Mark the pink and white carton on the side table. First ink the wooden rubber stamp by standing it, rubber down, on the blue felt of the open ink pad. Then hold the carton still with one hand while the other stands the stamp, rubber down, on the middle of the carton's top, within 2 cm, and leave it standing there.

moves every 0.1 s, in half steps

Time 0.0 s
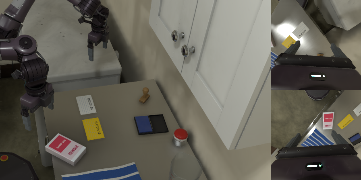C542 R438731463500600500546500589110e360663457 L480746585500600500546500589110e411672618

R496500500 L496498500
R496504500 L496504500
R496518500e506520503 L496516500e505518494
R496534500e506538503 L496534498e505536494
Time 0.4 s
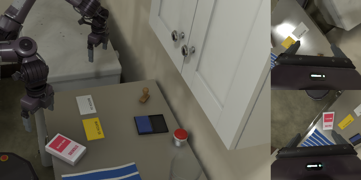C542 R438734463500600500546500589110e360664457 L480749585500600500546500589110e411673618

R496548498e506548499 L498546498e506546497
R498548498e506546497 L498548500e506546499
R496546500e506544499 L496544500e504544498
R496538500e506542503 L496536500e504540496
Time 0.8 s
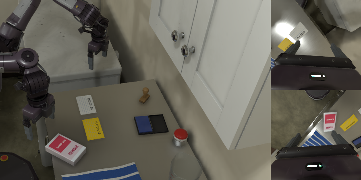C542 R438745463500600500546500589110e360674456 L480760585500600500546500589110e412683618

R496532500e505540507 L496530500e503536492
R496522500e503536512 L496520500e501530490
hold
hold
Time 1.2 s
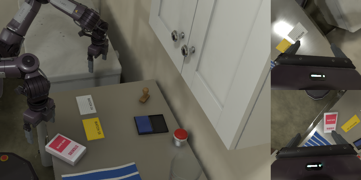C542 R438749463500600500546500589110e360681457 L480763585500600500546500589110e411689618

hold
hold
hold
R494504503502490502500 L516502504497504494500e500498498
R491506511502480504500 L535502508493510487492e496500502
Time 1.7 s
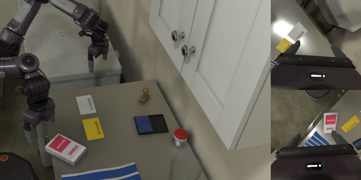C542 R438749464499600500543500590110e360680457 L481764585502600499547500588110e411689618

R486508521501468506500 L557504514488514479500e500514516
R481512526503456508500 L579506518483520472479
R481514530503446510500 L595508518477524467500
R481516530501442512500 L605512515473526465485
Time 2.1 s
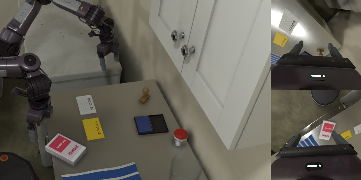C542 R436751468494600501518500598110e360679462 L495765588516598488557501582089e411694624

R481518530501442512500 L608516509472526465500
R479518528499442512500 L606520501472526465489
R479518526497442512500 L600526490469526467500
R481518524497444512500e516504542 L590532481469526471500
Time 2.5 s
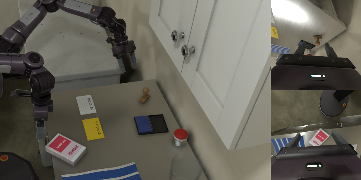C542 R431756476484599494468500595110e361678471 L521770589536584459574501567066e418707630

R486516521497452510500e519506532 L571532475472522475500
R488514517497460508500e513504530 L551532471476516479500
R489510513495472506500e507504525 L529524473482512484500
R489506509498482502500e508504517 L512516479487508491500
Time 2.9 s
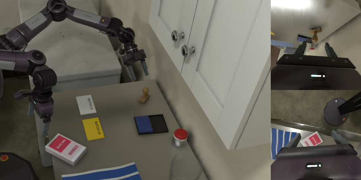C542 R430759480481597486441500581110e363678476 L534778584540570441583500556066e425718629

R494502503500490502500e507506511 L503504486493504493500
hold
hold
hold
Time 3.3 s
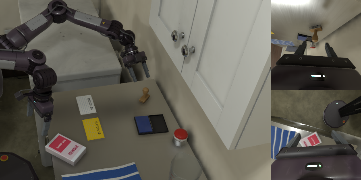C542 R429759480481597485437500578110e363679477 L535779582541567438584500554066e426720630

hold
hold
R494498499 L494498499
R492498499 L492496497
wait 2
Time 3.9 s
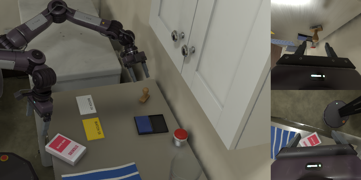C542 R429759480481597485438500578110e362678477 L535778582541567438584500554066e426720630

hold
L501506490
L508516477
L516532463
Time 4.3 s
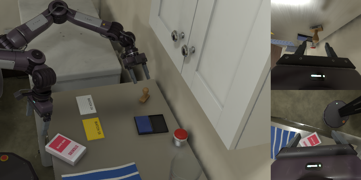C542 R429759480481597485437500578110e363678477 L536780580541567438584500554066e427720629

L521540456
L523542456500500500500
L520536462500500500460
L513528471
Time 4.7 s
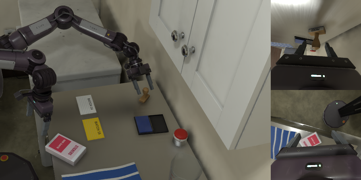C542 R429759480481597485437500578110e363678477 L541790571540567438584500554066e435724621

L508516481
L503506490
hold
hold
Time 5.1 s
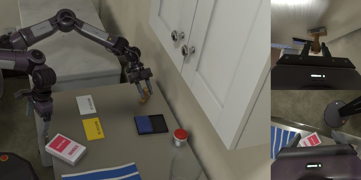C542 R429759480481597485437500578110e362678477 L543793568540567437584500554031e437725619

hold
hold
L496496500500500500494
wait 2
R496502502498492500500 L496484500
R493506507496480502500 L494468495
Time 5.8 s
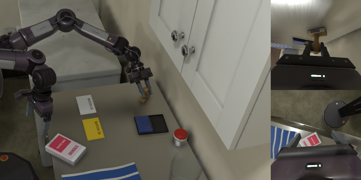C542 R429759480481597485437500578110e362678477 L543792568540567438584500554030e436725619

R491512513496468504500e510506519 L494454479500496500500
R490516517493458505500e512508519 L494450457500490500500
R492522517491450507500e514508522 L495460431500486500500
R492524519489444507500e510506523 L495478413500486498500
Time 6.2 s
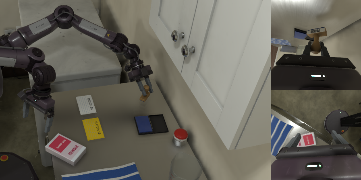C542 R428763484484595474415500553110e363679481 L543783559544567440580500559030e435720618

R494524519489444505500e510508517 L496490407500484498500
R498524520490444503500e505506515 L496496407500482500500
R498526520488444503500e507504511 L493496409500484500500
R500528518488444501500e508504505 L493496415500486500500
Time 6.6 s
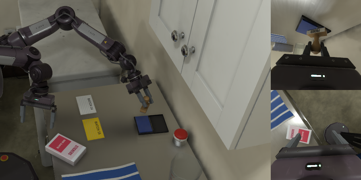C542 R427769489495592460401500513110e364679483 L543782539551567446573500569030e439717610

R502530516488444499500e511508495 L493500429500488500500
R506530515488442499500e513508491 L496500441500492498500
R511530513488444497500e509506493 L496504459500496500500
R513532513490444495500e514508485 L497506476500498500500
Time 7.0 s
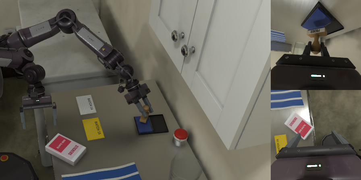C542 R430776492515588454405500470110e365680482 L542783526554567449568500573030e442716602

R513532509490444495500e512508481
R515532506490444495500e515510475
R518530502491444493500e515514467 L496498500
R520528500491446491500e509510469
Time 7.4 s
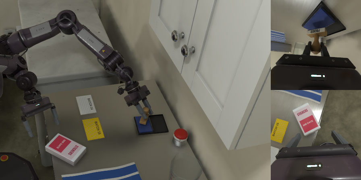C542 R434783494537583459426500433110e368682476 L542784525555567450568500574030e442716601

R518524498493454491500e502504476
R514518499497462494500e500502482
R508512499499472494500e500500484
R504508498498482496500e503502488
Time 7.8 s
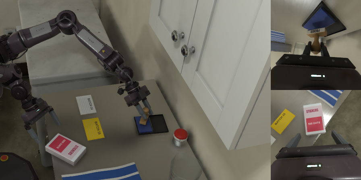C542 R438788494552579469449500414110e367682471 L542784524555567450568500573030e442716601

R500502498498492498500
hold
R498498500
hold
R498500498
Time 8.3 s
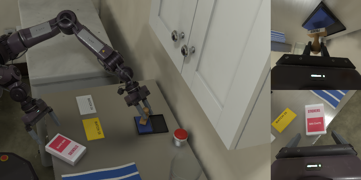C542 R438788494554579470452500412110e367682471 L542784525555567450568500573030e442716601

R507512493 L498506498
R517526488 L500516498
R526538483 L500520498
R530542483e539536488 L498518500
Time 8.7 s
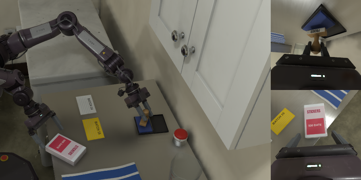C542 R442793491554579470452500412110e372685471 L543787524555567450568500573030e443718600

R524536486e539540476 L496512500
R515526488 L496508500
R507512493
L494500499500500500536
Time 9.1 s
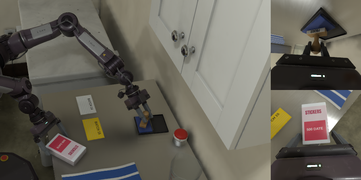C542 R447800489554579470452500412110e377691468 L543789524555567450568500574030e443719600

hold
hold
hold
hold
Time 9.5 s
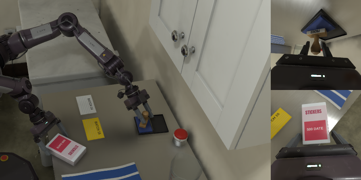C542 R447800489554579470452500412110e377691468 L542790524555567450568500574050e443719600

L498496500
R496498500
hold
hold
hold
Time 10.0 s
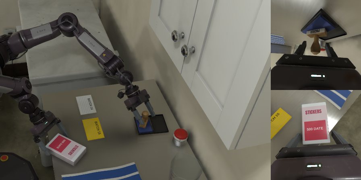C542 R446800489554579470452500412110e377691468 L543789524555567450568500574066e443719600

R498500500500498500475 L496498500500500500460
hold
hold
R496498500
